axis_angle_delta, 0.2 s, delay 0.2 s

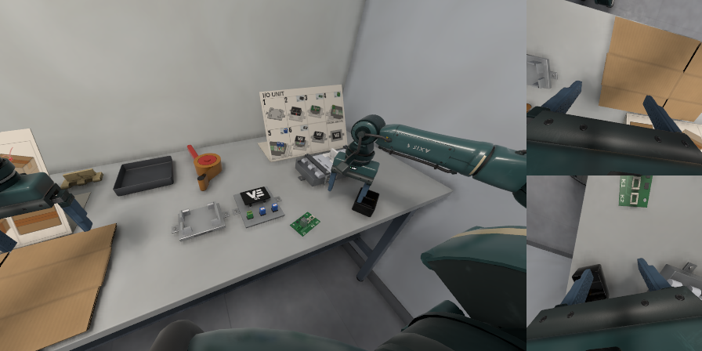R 412 -431 68, 0 0 -100, 83 56 0, 80. L 464 274 158, 0 0 -100, 0 100 0, 110. Base. Camera 110 -32 466, 73 -29 -61, -37 -93 0

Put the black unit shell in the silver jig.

right position: -1.3 -4.9 -0.1; rotation: -0.28 0.11 -0.95 0.7
left position: 0.0 0.0 0.0
